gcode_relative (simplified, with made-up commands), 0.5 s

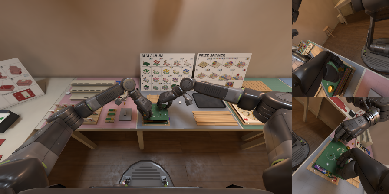R 455 -118 75, 1 0 -100, 0 100 0, 8, tips 15 36 124, 24 58 125, 6 59 125, -10 40 66, -22 39 59. L 398 10 77, 0 -1 -100, 53 85 -1, 9, tips 13 -36 124, 23 -56 124, 5 -64 126, -10 -42 56, -22 -42 51. Base. Head 0 47. Camera 86 -2 603, 66 0 -75, 0 -100 0

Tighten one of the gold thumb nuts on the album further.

T1 G91 G1 X0.0 Y0.0 Z0.0 A0.0 B0.0 C0.0 S11.0
T1 M100 (thumb) -0.9 -0.4 0.1
T1 M100 (index) -0.2 -0.6 1.0
T2 G91 G1 X1.2 Y-1.4 Z-0.8 A0.0 B0.1 C19.9 S20.6
T2 M100 (thumb) -1.1 15.4 2.1
T2 M100 (index) 0.3 -9.8 1.2
T2 M100 (middle) -0.9 -12.5 1.7
T2 M100 (ring) 0.2 1.2 1.1
